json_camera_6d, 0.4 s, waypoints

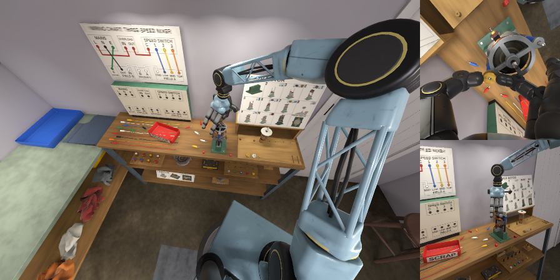R 65 -119 847, 0 59 81, -72 56 -41, 20, tips 0 -23 158, 30 106 171, 0 20 160, -30 110 168. Camera 805, 0 -58 -81
{"arm": {"position": [0.065, -0.119, 0.847], "rotation": [0.691, 0.584, -0.426, -0.723, 0.557, -0.410], "gripper": 0.020, "thumb": [0.000, -0.023, 0.158], "index": [0.030, 0.106, 0.171], "middle": [0.000, 0.020, 0.160], "ring": [-0.030, 0.110, 0.168]}}

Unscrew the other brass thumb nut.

{"arm": {"position": [0.065, -0.119, 0.848], "rotation": [0.110, 0.801, -0.588, -0.994, 0.089, -0.064], "gripper": 0.025, "thumb": [0.000, -0.027, 0.158], "index": [0.030, 0.102, 0.173], "middle": [0.000, 0.023, 0.160], "ring": [-0.030, 0.108, 0.170]}}
